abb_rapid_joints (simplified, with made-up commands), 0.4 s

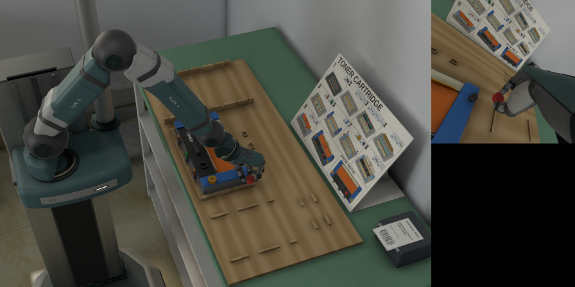R joints -73 32 116 -6 -1, 202 531 96, 1 1 -100, 27 96 1, 8, tips 15 31 124, 16 64 125, 7 45 63. Torso joints 674. Base. Camera 1244 47 1386, -66 24 -71, 34 94 0
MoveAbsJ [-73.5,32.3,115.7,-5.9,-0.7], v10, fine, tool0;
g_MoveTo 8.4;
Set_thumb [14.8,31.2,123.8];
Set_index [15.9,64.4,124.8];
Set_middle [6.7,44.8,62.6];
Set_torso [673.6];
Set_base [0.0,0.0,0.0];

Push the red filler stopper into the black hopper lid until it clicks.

MoveAbsJ [-80.2,22.0,130.6,-9.6,-0.8], v300, fine, tool0;
g_MoveTo 0.0;
Set_thumb [17.0,51.9,116.8];
Set_index [18.6,44.5,117.7];
Set_middle [6.7,44.8,62.5];
